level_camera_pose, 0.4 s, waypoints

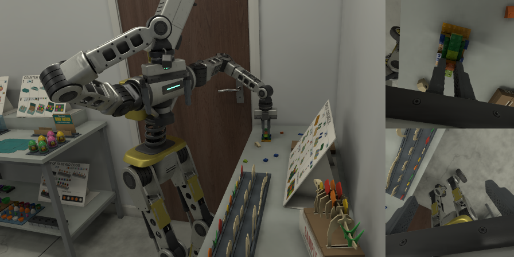R -91 233 847, 0 100 0, -90 0 -44, 110. L 322 602 1508, 0 100 0, 96 0 -28, 15. Base. Camera 651, -3 34 94, 100 10 0
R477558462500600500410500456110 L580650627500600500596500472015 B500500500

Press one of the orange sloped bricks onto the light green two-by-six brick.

L580651627500600500596500472030
